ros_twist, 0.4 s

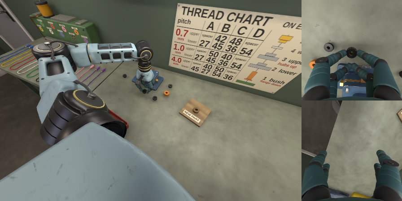R 376 -249 270, -1 0 -100, 66 75 -1, 112, tips 19 -66 131, 19 66 131, -19 66 131, -19 -66 131. L 387 399 48, 0 0 -100, -42 91 0, 20, tips 19 18 131, 19 -18 131, -19 -5 130, -19 5 130. Base. Head 47 52. Camera 104 55 515, 42 44 -79, 73 -68 0

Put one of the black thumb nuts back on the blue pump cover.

right_twist: {linear: {x: 0.000, y: 0.000, z: 0.000}, angular: {x: 0.00, y: 0.00, z: 0.00}}
right_gripper: {position: 0.112}
right_thumb: {thumb_x: 0.000, thumb_y: 0.000, thumb_z: 0.000}
right_index: {index_x: 0.000, index_y: 0.000, index_z: 0.000}
right_middle: {middle_x: 0.000, middle_y: 0.000, middle_z: 0.000}
right_ring: {ring_x: 0.000, ring_y: 0.000, ring_z: 0.000}
left_twist: {linear: {x: 0.156, y: 0.050, z: 0.128}, angular: {x: 0.00, y: 0.00, z: -0.13}}
left_gripper: {position: 0.005}
left_thumb: {thumb_x: 0.000, thumb_y: 0.000, thumb_z: 0.000}
left_index: {index_x: 0.000, index_y: 0.000, index_z: 0.000}
left_middle: {middle_x: 0.000, middle_y: 0.000, middle_z: 0.000}
left_ring: {ring_x: 0.000, ring_y: 0.000, ring_z: 0.000}
cmd_vel: {linear: {x: 0.000, y: 0.000}, angular: {z: 0.000}}
head: {pan: 0.00, tilt: 0.00}
